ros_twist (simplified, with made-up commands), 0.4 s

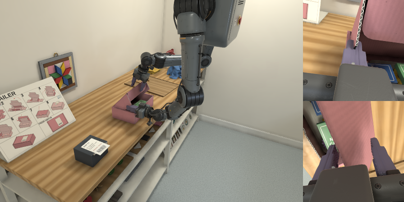R 448 -39 1011, 31 0 -95, 95 0 31, 60. L 404 124 946, 100 2 -6, 2 -100 -1, 2. Base. Camera -234 1028 1586, 42 -78 -47, -87 -49 3

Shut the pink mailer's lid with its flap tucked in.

right_twist: {linear: {x: -0.061, y: 0.000, z: -0.016}, angular: {x: 0.00, y: 0.37, z: 0.01}}
right_gripper: {position: 0.060}
left_twist: {linear: {x: 0.000, y: 0.000, z: 0.000}, angular: {x: 0.00, y: 0.00, z: 0.00}}
left_gripper: {position: 0.000}
cmd_vel: {linear: {x: 0.000, y: 0.000}, angular: {z: 0.000}}
